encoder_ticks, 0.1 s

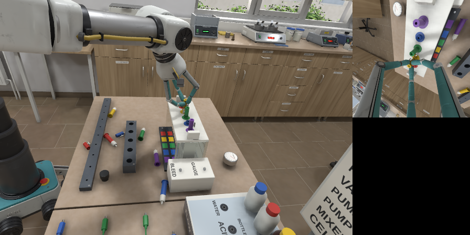R joints 103 87 -110 93 -88 52 51, 570 -500 182, 50 8 -86, -61 74 -28, 8, tips 0 -11 199, 7 3 199, -11 7 200. Torso joints 391. Base. Camera 151 -961 526, 54 63 -55, 80 -59 10
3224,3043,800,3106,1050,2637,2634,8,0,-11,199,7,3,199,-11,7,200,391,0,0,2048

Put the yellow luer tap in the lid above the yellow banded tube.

3215,3040,795,3104,1050,2626,2634,0,0,-6,198,5,1,199,-7,1,198,391,0,0,2048
